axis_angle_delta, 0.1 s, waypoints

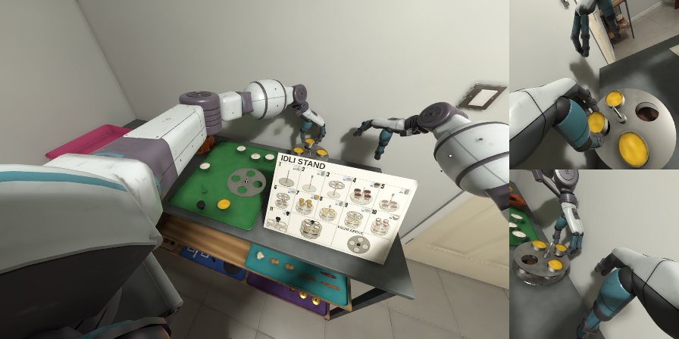R 959 103 195, 11 18 -98, 52 83 21, 119, tips 21 -14 152, 30 130 154, 6 130 154. L 921 346 128, 0 0 -100, -68 73 0, 46, tips 21 -24 153, 34 -90 155, 8 -90 154. Base. Head 42 43. Camera 159 55 630, 54 49 -69, 67 -74 0

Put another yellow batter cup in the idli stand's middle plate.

right position: 0.0 0.0 0.0; rotation: 0.17 -0.99 -0.03 0.3; thumb: 0.0 0.0 0.0; index: 0.0 0.0 0.0; middle: 0.0 0.0 0.0
left position: 0.0 0.0 -0.9; rotation: -0.61 -0.76 0.22 0.1; gripper: 3.2; thumb: 0.2 -1.8 -0.3; index: -0.1 1.0 -0.2; middle: 0.0 0.7 -0.2
base: 0.0 0.0 0.0
head: 0.0 -0.1
